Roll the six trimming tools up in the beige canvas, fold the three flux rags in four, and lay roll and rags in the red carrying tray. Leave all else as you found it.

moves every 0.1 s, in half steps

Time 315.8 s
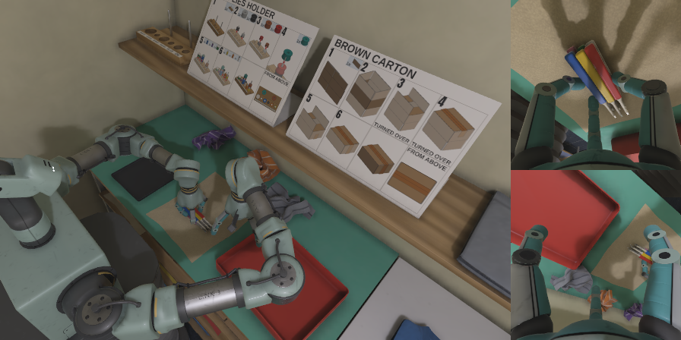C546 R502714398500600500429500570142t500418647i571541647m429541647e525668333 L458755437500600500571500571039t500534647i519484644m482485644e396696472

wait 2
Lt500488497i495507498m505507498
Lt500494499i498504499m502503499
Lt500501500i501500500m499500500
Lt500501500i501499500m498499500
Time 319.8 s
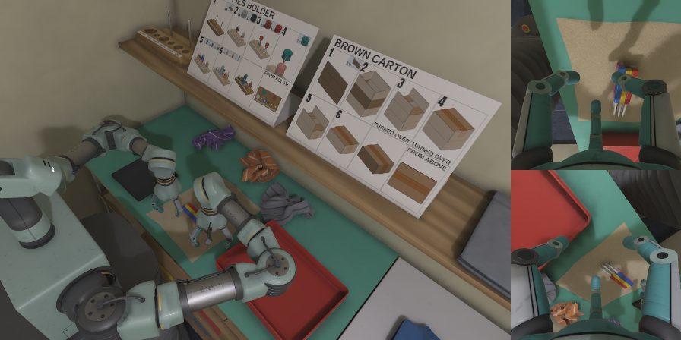C546 R480731398500600500413500550086t500448647i544525647m456525647e522680343 L439743436500600500525500597055t500535647i531482647m469482647e384695476

R465524501500488500500t500503500i496498500m503498500 L475498495500478500500i499501500m501500500
R467522501500490500500t500513499i487493498m513493498 L475500493500478500500
R467524501502490500500t500502500i502502500m497502500 L477502493500478500500t500496499i495503499m505503499
R467524501502490500500t500502500i501501500m499501500 L477502493500480500500t500499500i499500500m501500500
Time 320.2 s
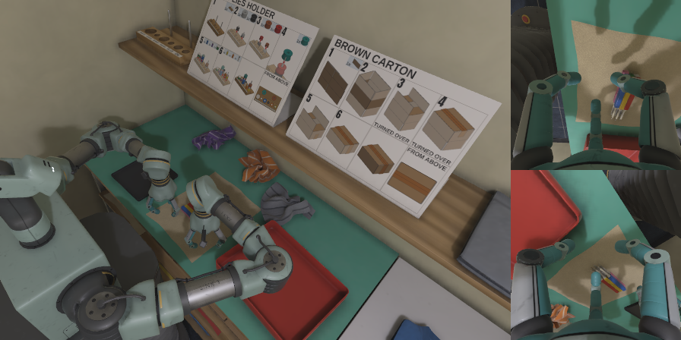C546 R475735399500600500410500545069t500456646i536521646m464521646e521683346 L435744435500600500513500599049t500533646i528484646m472484646e381697477

R467524501500490500500 L477504493500480500500t500496499i496502499m505503499
R467524501500490500500i500499500m500499500 L477504493500480500500t500499500i499500500m501500500
R467524499500490500500t500505499i493496499m507496499 L477508493500480500500t500501500i501500500m500500501
R467526499500490500500t500503500i497498500m503498500 L479508494500480500500t500501501i501500501
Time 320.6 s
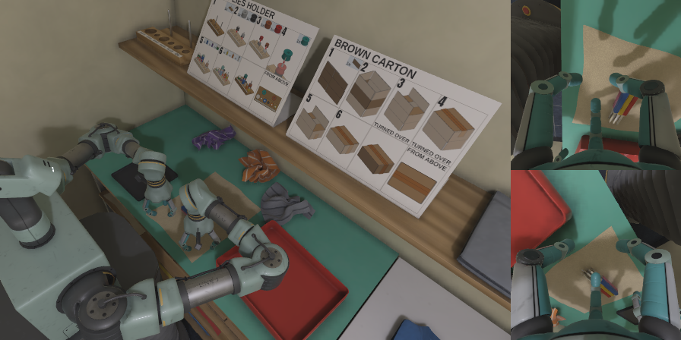C546 R470740399500600500408500539066t500458646i535520646m465520646e519686350 L432745434500600500502500600047t500532646i527484646m473484647e378699477

R467524501500490500500t500504500i495497500m505497500 L479510492500480500500m499500500
R467526501500490500500t500514498i484491496m516491496 L479510492500480500500m501501499
R467526501500490500500t500502500i499500500m501500500 L479512492500482500500t500499500m501500500
R467526499500490500500t500510498i489493497m511493497 L481512492500482500500t500498500i498501500m501501500
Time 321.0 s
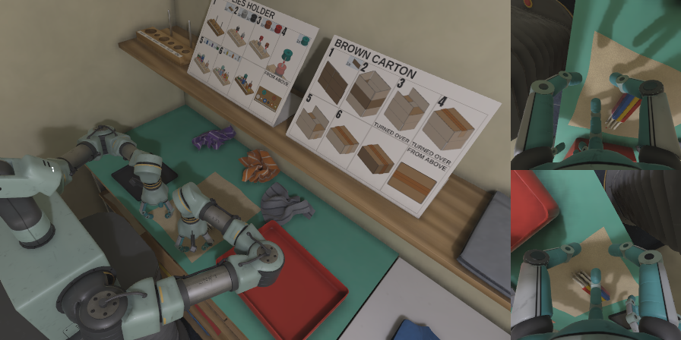C546 R465744400500600500406500534049t500466646i527516645m473516645e517690353 L429747434500600500491500600047t500532647i528484647m473484647e376702477

R467526499500492500500t500499501i504502502m496502502 L481514492500482500500t500499500i499500500
R465526499500492500500t500505499i495497499m506497499 L481516492500482500500t500498500i499501500
R465528501502492500500t500500501i503502502m498502502 L481516492500482500500t500499500e484512499
R467526501502492500500t500504499i495497499m505497499 L482516490500482500500e486508499
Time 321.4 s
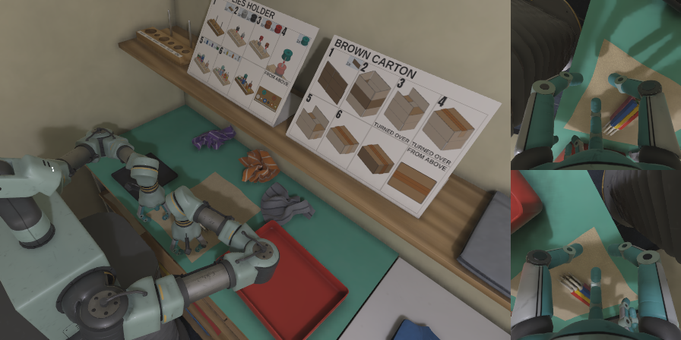C546 R459749400500600500404500530043t500469646i525514645m475515646e515693357 L426750433500600500481500598044t500530647i527485647m473485647e374704476

R471524500502492500500t500500501i501501501m498501501 L486514491500486500500t500501500e490504500
R478518499500494500500t500504500i494497499m506497499 L489510492500488500500
Rt500510497i487493495m513492495 L493506494
Rt500499501i503501501m498501501
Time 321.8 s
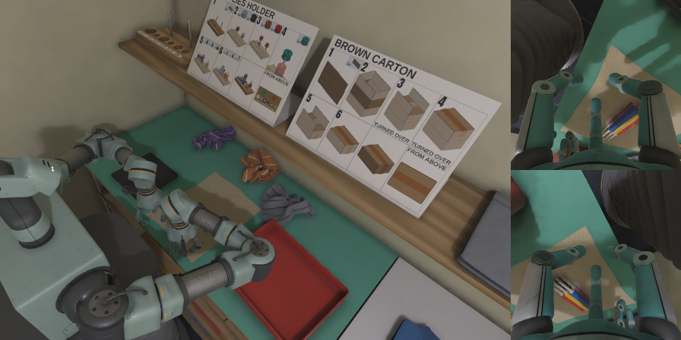C546 R456752400500600500404500527025t500477644i517510643m483510643e513696360 L424752432500600500475500597045t500531647i526485647m473485647e372705476

hold
Rm491505503
hold
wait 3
L500498498
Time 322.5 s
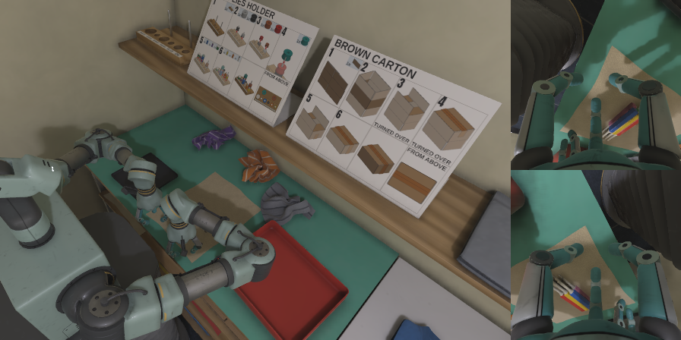C546 R456752400500600500404500527043t500470647i526515646m475515646e513696360 L424752432500600500474500597045t500531647i526485647m473485647e372705476

R499496496
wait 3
R500500498 L500500498
R500504498 L500504498
R500510500 L500508498
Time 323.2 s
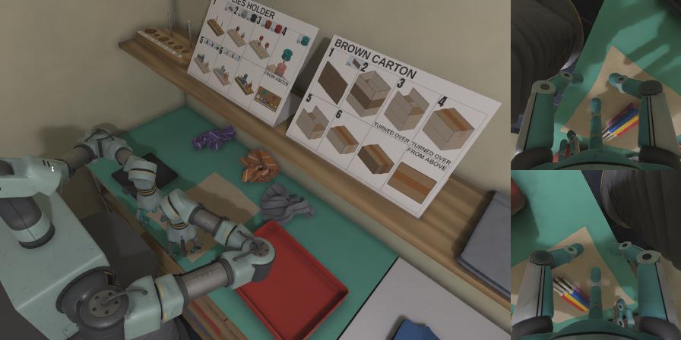C546 R456752400500600500404500527043t500470647i526515646m475515646e513696360 L424753432500600500474500597045t500531647i526485647m473485647e372706476

R500514500 L500512498
R500516500 L500514500
R500516500 L500516500
R500516498 L502516500
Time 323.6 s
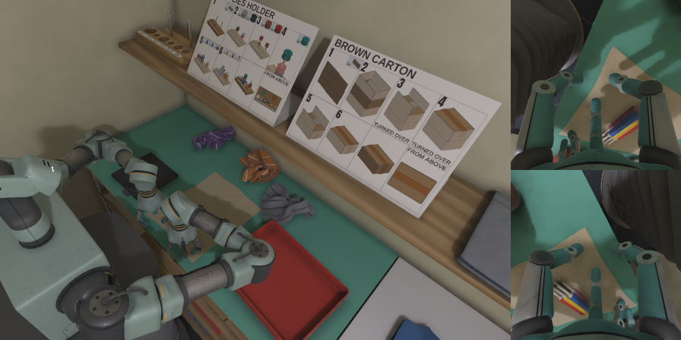C546 R456755400500600500404500527043t500470647i526515646m475515646e512698359 L424755432500600500475500597045t500531647i526485647m473485647e371707476

R502516498 L502514500
R502512498 L500512500
R500510500 L500508498
hold
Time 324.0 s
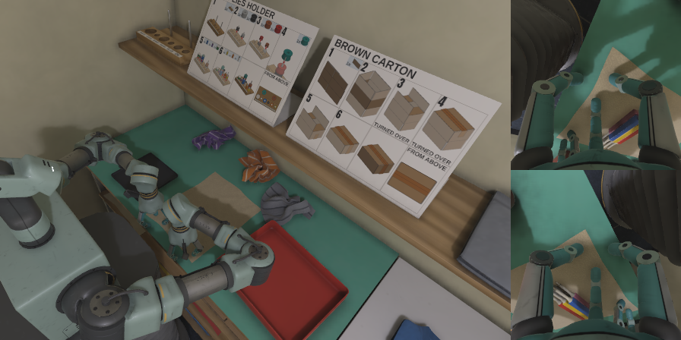C546 R456757400500600500404500527043t500470647i526515646m475515646e512699359 L425758432500600500474500597045t500531647i526485647m473485647e371708476

hold
L498500498
hold
hold
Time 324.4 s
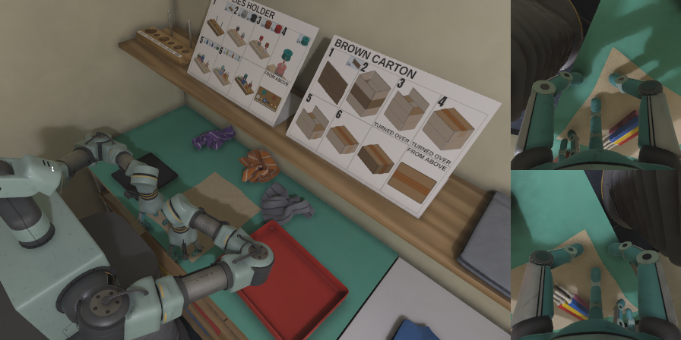C546 R456758401500600500404500527043t500470647i526515646m475515646e512700359 L425758432500600500474500597045t500531647i526485647m473485647e371709475

hold
R500500498 L500498498
L500500498
R500502498 L500502498
R500502498
R498502498 L500502498
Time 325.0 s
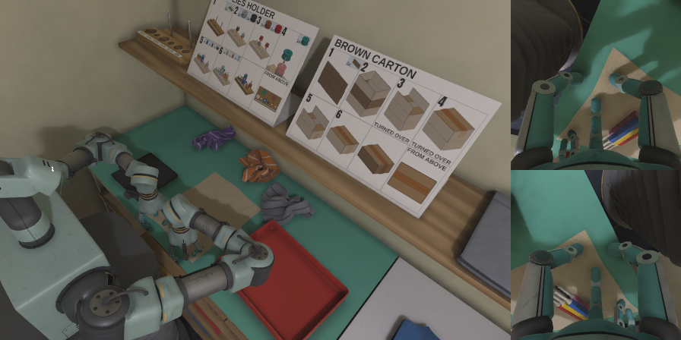C546 R456758401500600500404500527043t500470647i526515646m475515646e512700359 L425758432500600500474500597045t500531647i526485647m473485646e371709475

hold
Lt500499500
Lm501500500
Li500499500
Rm499501501
Rt500503499i496498499m503498499 Lt500496499i496502499m504502499
Rt500509497i489494496m511494496 Lt500490497i487507496m512507496
Rt500515494i482490492m518490492 L498502498t500484494i480511491m519511492
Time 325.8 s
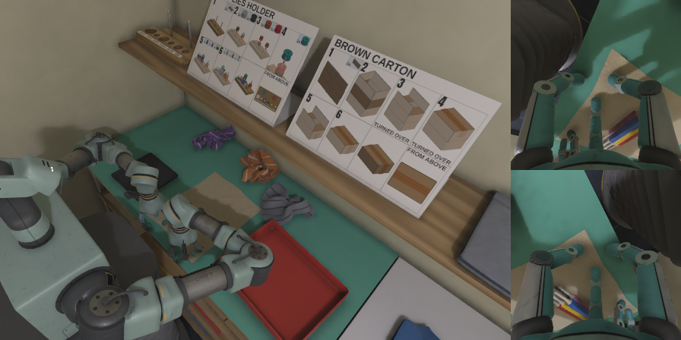C546 R456759401500600500404500527036t500473646i522512645m478513645e512700359 L425759432500600500474500597036t500527646i522487646m477487645e371709475

Rt500513495i485491493m516491493 Lt500485494i482510492m517510492
Rt500493503i508505504m492505504 Lt500507503i509495504m492495504
hold
R500498498t500492504i511507505m489506505 Lt500509504i513493506m488493506
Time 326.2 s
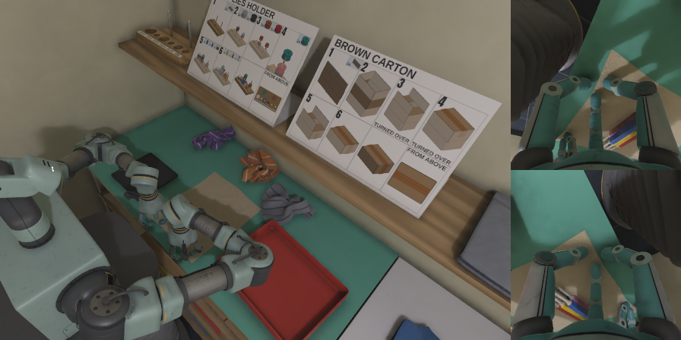C546 R456759401500600500404500527029t500476645i519511645m481511645e512700359 L425759432500600500475500597026t500522645i518490645m482490645e371709475

Ri504502502m496502502 Lt500505502
Rt500501501i499499501m499500501 Li501499501m498499501
Rt500505499i492495497m507496498 Lt500496499i494503498m505503498
Rt500513495i482490492m516490492 Lt500491497i487507495m512507495
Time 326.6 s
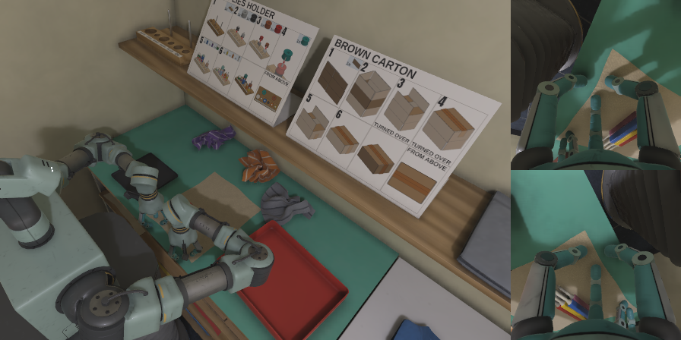C546 R456759401500600500404500527026t500478646i518510645m483510645e512700359 L425759432500600500474500597027t500523645i518489645m482489645e371709475

Rt500515493i481489490m519489490 Lt500487495i483510492m516509492
Rt500495502i506504503m493504503 Lt500503502i505497502m495497503
Rt500491505i511507507m488507507 Li508496505m492495505
Lt500506503i510495505m491495505
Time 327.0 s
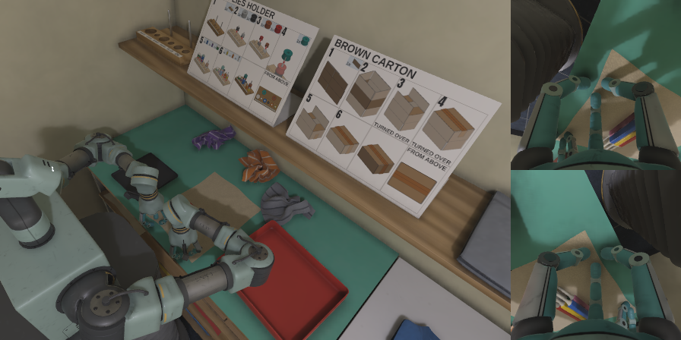C546 R456759401500600500404500527022t500481645i516510646m484509645e512700359 L425759432500600500475500597021t500519645i516491646m484491645e371709475

Rt500496502i504502502 Lt500505503i504498502m496498502
Rt500497502i503501501 Lm496498502
Rt500501500i498498499m501499500 Lt500500501i498501499m501501500
Rt500505498i492495496m507496497 Lt500494498i490506496m509505496
Rt500509496i487492493m512493494 Lt500489495i483509492m515509492
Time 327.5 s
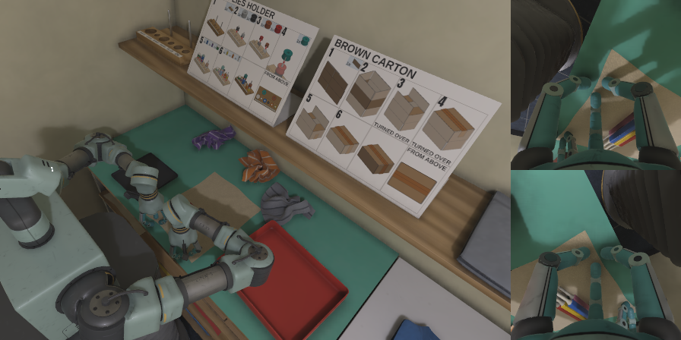C546 R456759401500600500404500527016t500483645i513507644m487508644e512700359 L424759432500600500474500597014t500517645i512493644m488493644e371709475

Ri490494495 Li487507494m512507494
Rt500495503i507504504m494504504 Lt500506503i508495504m492495504
Ri509505506m492505506 Lt500509505i509495506m491494506
Rt500497502i503502503m497502503 Lt500506504i508495505
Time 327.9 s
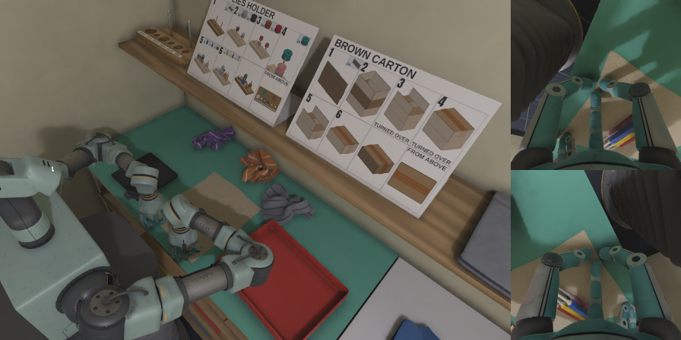C546 R456759401500600500404500527016t500484645i514508646m487507645e512700359 L425759432500600500475500597014t500516645i513493646m487492645e371709475

Rt500497502i502502501m497502502 Lt500504503
Rt500500501i500500501m499501501 Lt500503501i501499500
Rt500503499i494497498m505497498 Lt500497499i494503497m506503498
Rt500509496i486492493m513493493 Lt500492496i487507493m512507494
Rt500512494i484491490m515491491 Lt500489495i485509492m514508492
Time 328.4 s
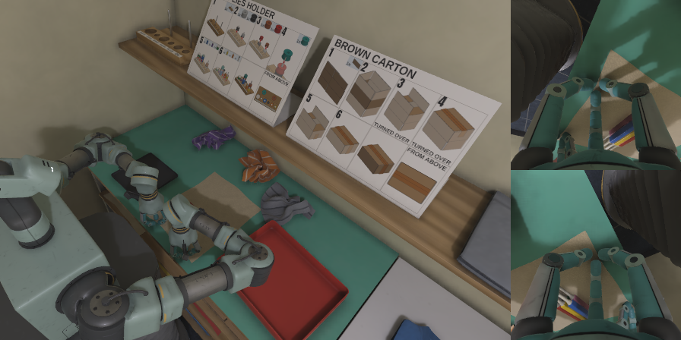C546 R456759401500600500404500527005t500487644i508505644m492505644e512700359 L425759432500600500474500597006t500513644i508495643m491495644e371709475

Rt500497502i505503503m494503503 Lt500493497i491505495m509505495
Rt500495504i506504505m494504505 Lt500505504i506496505m494496505
Rt500497502i501502502m498502502 Lt500504502i503498502m498498502
Rt500497502i502502501m497502502 Lt500504503i506496504m495497503
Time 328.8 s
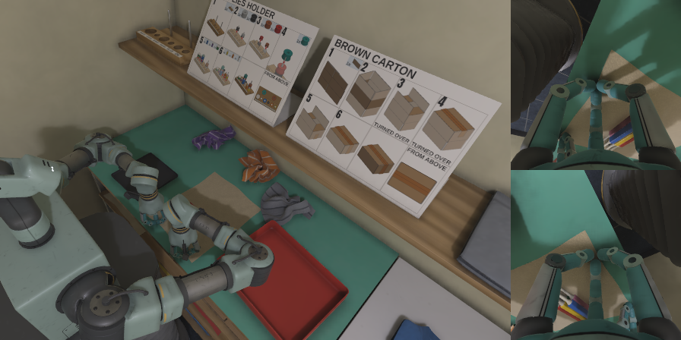C546 R456759401500600500404500527007t500488645i510506646m490505645e512700359 L424759432500600500474500597004t500511645i508495645m491496645e370709475

Rt500501500i497498499m502499499 Lt500504502m496497502
Rt500505498i492495496m508496496 Lt500501501i499500500m501500500
Rt500510495i485491491m515492491 Lt500493497i489506494m511506495
Rt500512494i485491490m515492491 Lt500487493i481511488m518510488
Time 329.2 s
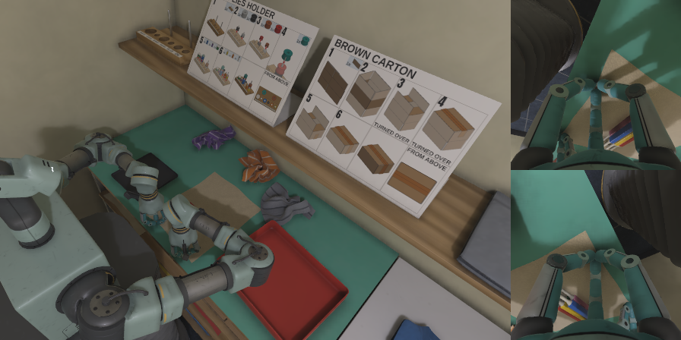C546 R456759401500600500404500527000t500491644i506503644m494503643e512700359 L425759432500600500474500597002t500510645i507496644m493496644e371709475

Rt500509496i488494492m512494493 Lt500487493i483510489m517510489
Rt500497502i502502502m498502502 Lt500492496i489506493m512506493
Rt500502499i494498498m505498498 Lt500502503i503497503m497497503
Rt500498501i500501501m499501501 Lt500500501i498500500m502500500
Rt500505498i492496496m508496496 Lt500493496i489506493m511506493
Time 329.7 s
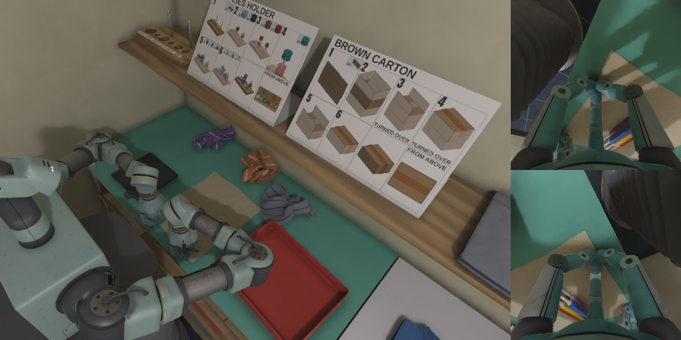C546 R456759401500600500404500527000t500491645i506503645m493503645e512700359 L425759432500600500474500597000t500508645i507496645m493496645e371709475

Rt500499501i499500500m500501501 Lt500488493i482510488m517510488
Rt500505497i491495494m508496495 Lt500486492i480511486m520511486
Rt500512493i483490488m517491488 Lt500486492i480511486m520510486
Rt500516491i479488484m521489485 Li480511485
Lt500485491m520510485
Rm519490486
hold
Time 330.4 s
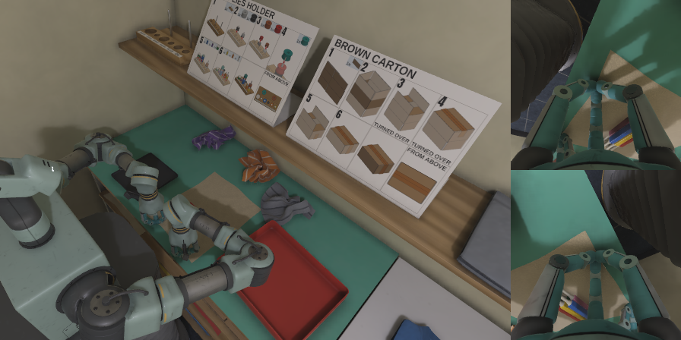C546 R456759401500600500404500527000t500493644i505502644m494502644e512700359 L425759432500600500474500597000t500507644i505498644m495498644e370709475

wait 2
R500494498 L500496498
R500490498 L500492498
R500484500 L502486500
R502482500 L502480500
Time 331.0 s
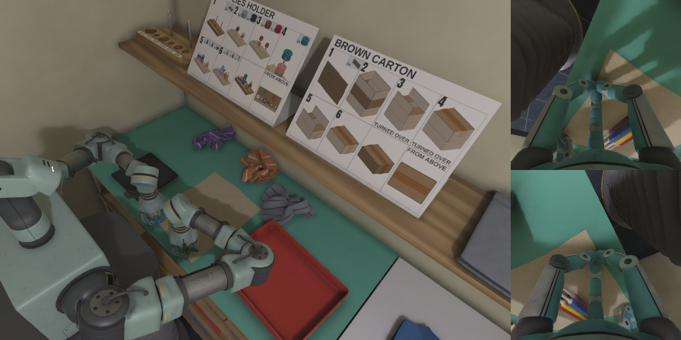C546 R457758401500600500404500527000t500493644i505502644m494502644e512700359 L425758432500600500474500597000t500507644i505498644m495498644e371709475

R502478500t500500502i499500502m501500502 L502478500t500501502i500499502m500499502
R502478500 L502478500t500500502i499500502m501500502
R502480500t500502501i498499501 L502480500t500498502
R500484500t500505500m503499500 L502484500t500495500i497501500m504501500
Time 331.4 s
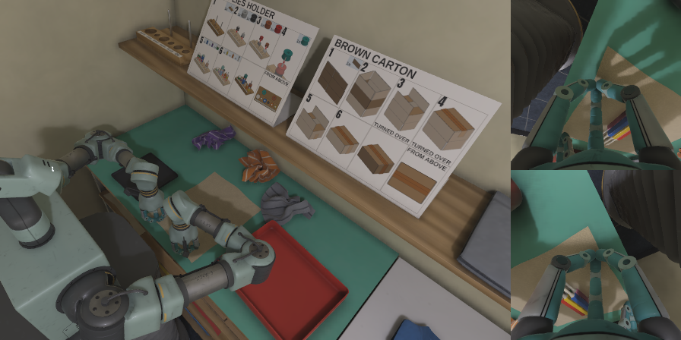C546 R457755401500600500404500527000t500491647i507503648m493503647e513697359 L425755433500600500475500597000t500509648i507496647m493497647e371707476

R500490500t500504498i494497497m506497497 Lt500495498i494503497m506503497
Rt500505497i493496496 L500492498t500495497i493504496m507504496
Rm507496496 Lt500495497i493504496m507504496
Rt500505498
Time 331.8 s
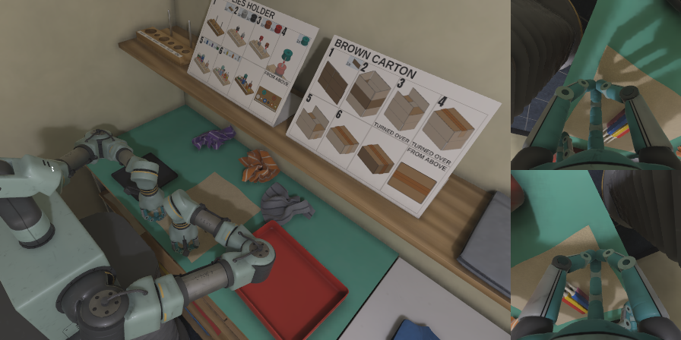C546 R457754401500600500404500527000t500492647i506503647m494503647e513697359 L425754433500600500474500597000t500508647i506496647m494497647e372706476

Ri493496497
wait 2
Rt500504498i494497497m506497497 Lm506503497
Rt500501498i498499497m502499498 L498498500t500499498i498501498m502501498
Rt500497499i503502498m498502499 Lt500503499i503499499m497499499
Rt500496499i505503499m496503499 Lt500504499i504498499m496498499
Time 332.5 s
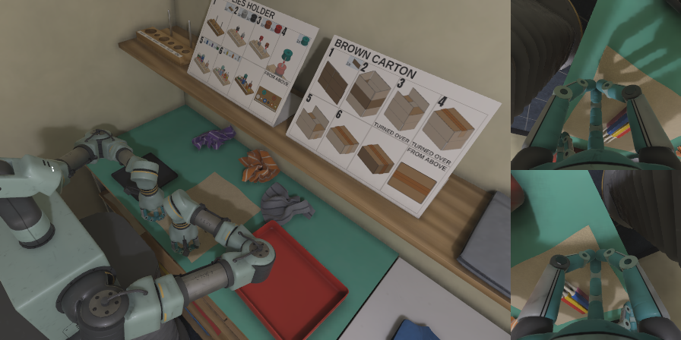C546 R457754401500600500404500527002t500490646i508504646m492504646e513697359 L425754433500600500475500597002t500510646i508496646m492496646e372706476

Rt500497500i503502500m497502500 Lt500503500i503498500m497498500
hold
R501498496t500497500i503502500m497502500 Lt500503500i503498500m497498500
L498498498
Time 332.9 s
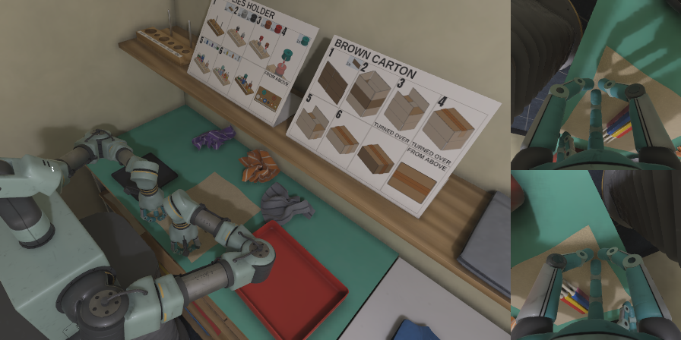C546 R457754401500600500404500527010t500487646i511506646m489506646e513697359 L425754433500600500475500597009t500513646i511494646m489494646e372706476

Lt500502500
hold
R498498498t500497500i502502500m497502500 Lt500503500i503498500m497498500
L498498500
Ri502501500
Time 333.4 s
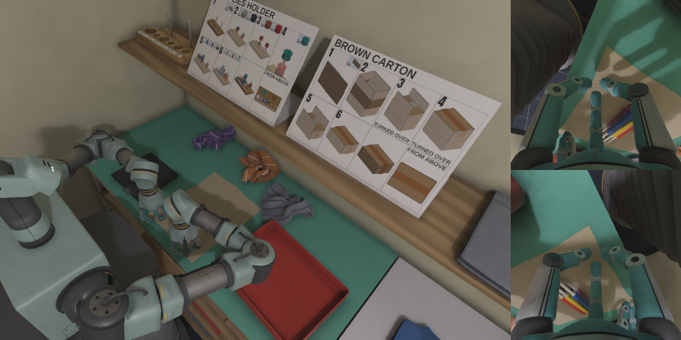C546 R457754401500600500404500527017t500483646i514508646m486508646e513697359 L425754433500600500474500597016t500516646i514492646m486492646e371706476

hold
Rt500498500i503501500m498501500 Lt500503500i502498500m498498500
L498498498
R499498496t500496500i504502500m496502500 Lt500504500i504498500m496498500
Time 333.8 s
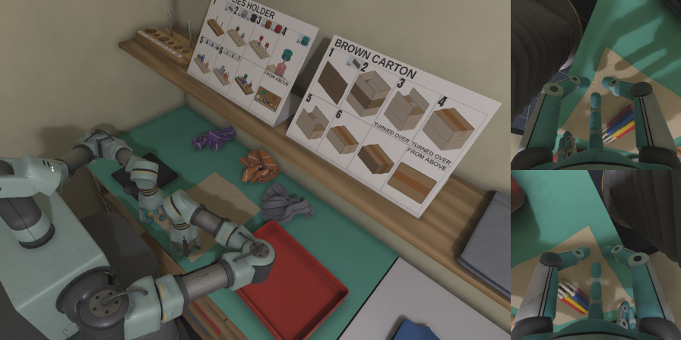C546 R457754401500600500404500527022t500481646i517509646m484509646e513697359 L425754433500600500475500597022t500520646i516490646m484490646e371706476

hold
L498498498
hold
Rt500497500i503502500m497502500 L498498500t500503500i503498500m497498500
hold
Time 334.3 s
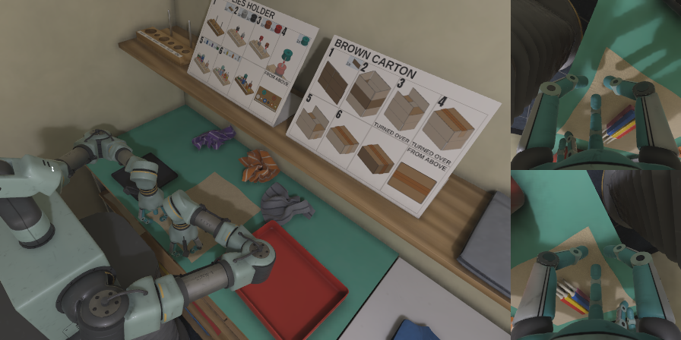C546 R457754401500600500404500527029t500478646i519511646m481511646e513697359 L425754433500600500474500597028t500522646i519489646m481489646e371706476

hold
L498498498
Rt500497500i503502500m497501500 Lt500503500i503499500m498498500
L498500498
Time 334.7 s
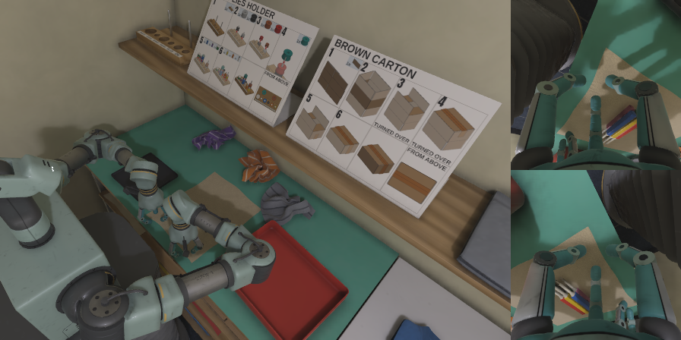C546 R457754401500600500404500527035t500475646i522513646m478513646e513697359 L425754433500600500475500597034t500525646i522487646m478487646e371706476

Ri502501500 Lm498499500
hold
Rt500497500i502501500m498502500 Lt500503500i502498500m497499500
L498498498
hold
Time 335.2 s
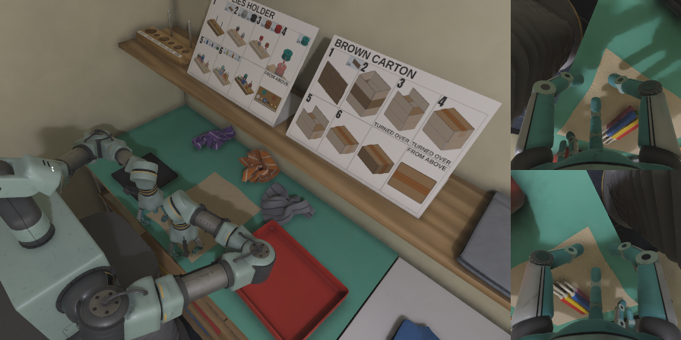C546 R457754401500600500404500527043t500470646i525515646m475515646e513697359 L424755433500600500474500597043t500530646i525485646m474485646e371706476

hold
Rt500497500i503502500m497501500 L498498498t500503500i503499500m497498500
hold
Ri502501500 L498500500i502499500m498499500
hold
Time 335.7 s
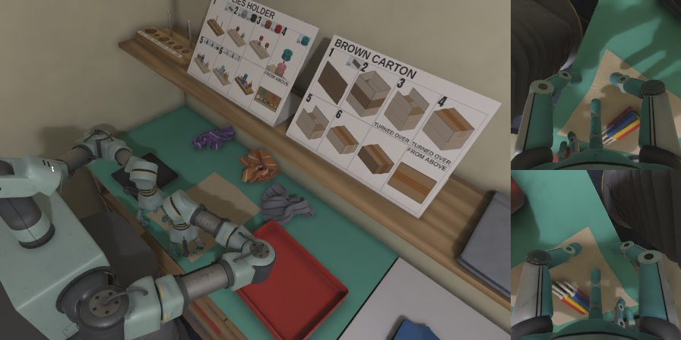C546 R457754401500600500404500527049t500468646i528516646m472516646e513697359 L424755433500600500475500597049t500532646i528484646m472484646e370706476

R501498496t500497500i503501500m497502500 Lt500503500i503498500m498499500
Rm498502500 L498498498
Rt500495500i504503500m496503500 L498500498t500505500i504497500m496498500
R498498498t500497500i503502500m497502500 Lt500503500i503498500m497498500
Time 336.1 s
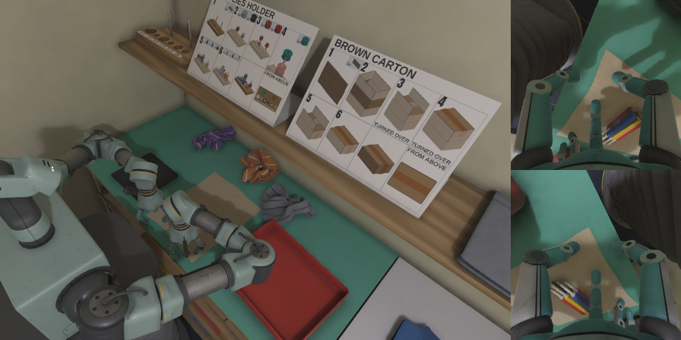C546 R457754401500600500404500527057t500463646i531518647m469518646e513697359 L424755433500600500474500597056t500537646i531482646m469482647e370707476

Rt500495500i504503500m496502500 L498500498t500505500i504498500m495497500
Rt500497500 L498500498t500503500
R498500498t500496500i504502500m496502500 L498500498t500504500i504498500m496498500
L498502498
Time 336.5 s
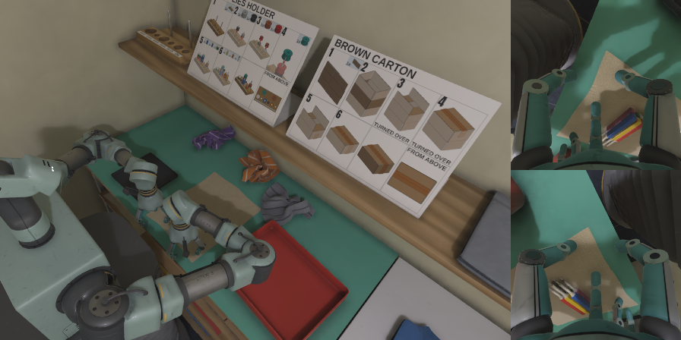C546 R457754401500600500404500527066t500459646i535520647m465520646e513697359 L424755433500600500474500597066t500541646i535480646m465480647e370707476

Rm498501500 L498504498
L498508498
R500500498 L498510500
L496514499
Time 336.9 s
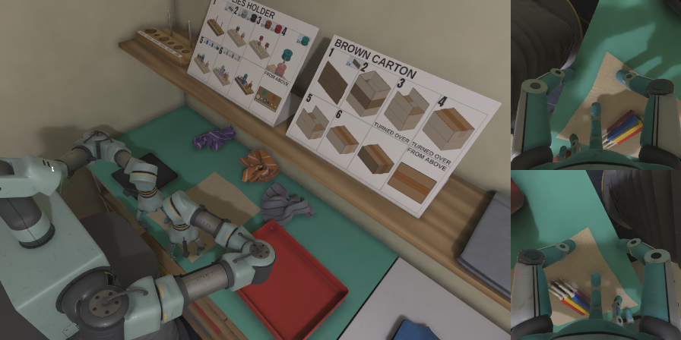C546 R457754401500600500404500527068t500458646i536521647m464521646e513697359 L424757433500600500474500597068t500542646i536479646m464479646e369708476

L496516497
L496514497
L498510498
hold
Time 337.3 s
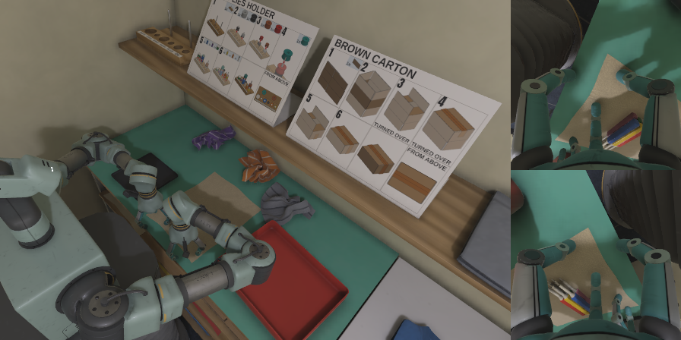C546 R457755400500600500404500527068t500458646i536521647m464521646e513697359 L423759433501600500474500597068t500542646i537479646m464480646e368709476

hold
Lt500498501i498500501m501500501
Lt500495499i493504499m507504499
Lt500488498i485508497m515508497
Lt500484496i480512494m520511494
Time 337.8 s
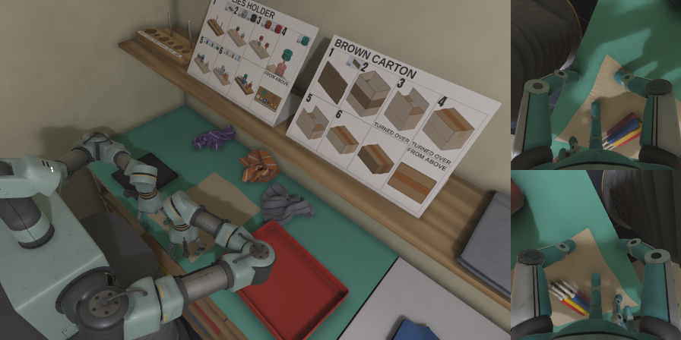C546 R457755401500600500404500527068t500458646i536521647m464521646e513697359 L424759434501600500474500597053t500538646i528484645m470483645e368709476

L496506497t500486497
R498498498 Lt500502502i509494503m492495503
Lt500506503m486492505
Lt500508503i513492504
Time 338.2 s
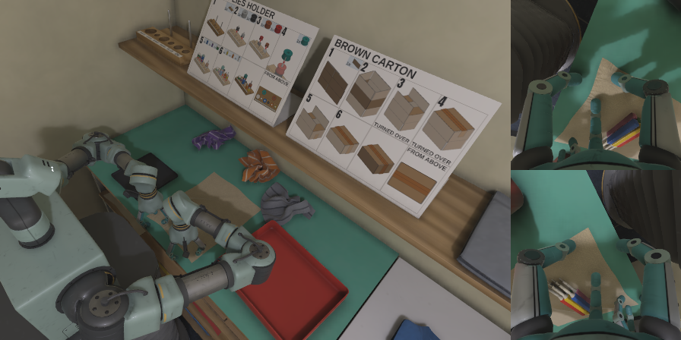C546 R457755400500600500404500527068t500458646i536521647m464521646e513697359 L424759434500600501475499597050t500535646i529483645m472484645e369709476

Lt500508502m492496502
Lt500508501i506497501m493496501
L500498500500500500500m493496501
Lt500508502i506497502m493495502
